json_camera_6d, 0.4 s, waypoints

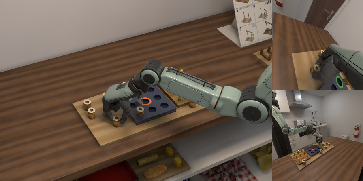R -74 100 1665, -3 78 63, -93 -25 26, 13, tips 19 32 149, 21 75 151, 8 53 89, -13 48 79. Camera 1174, 3 -78 -63
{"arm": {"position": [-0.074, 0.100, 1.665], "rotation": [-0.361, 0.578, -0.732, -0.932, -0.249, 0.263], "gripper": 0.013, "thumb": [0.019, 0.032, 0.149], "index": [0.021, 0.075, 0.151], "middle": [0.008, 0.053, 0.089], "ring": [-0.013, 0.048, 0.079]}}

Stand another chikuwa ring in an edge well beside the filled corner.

{"arm": {"position": [-0.049, 0.056, 1.645], "rotation": [-0.361, 0.578, -0.732, -0.932, -0.249, 0.263], "gripper": 0.000, "thumb": [0.020, 0.040, 0.147], "index": [0.022, 0.068, 0.149], "middle": [0.008, 0.053, 0.084], "ring": [-0.013, 0.049, 0.075]}}
